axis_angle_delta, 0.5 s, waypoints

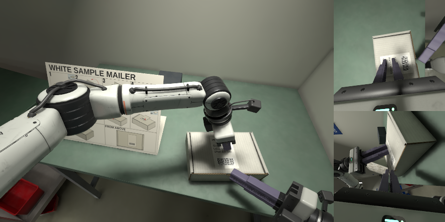R 312 -194 97, 62 75 -24, -34 -2 -94, 6. L 424 -191 89, 3 -38 -93, -100 -3 -1, 19. Base. Head 2 50. Camera 147 3 582, 64 2 -77, 3 -100 0

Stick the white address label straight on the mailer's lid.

right position: 0.0 0.0 0.0; gripper: 0.8
left position: -3.6 -0.2 -0.4; rotation: 0.12 0.97 -0.20 0.7; gripper: 1.9
base: 0.0 0.0 0.0
head: -0.1 0.0
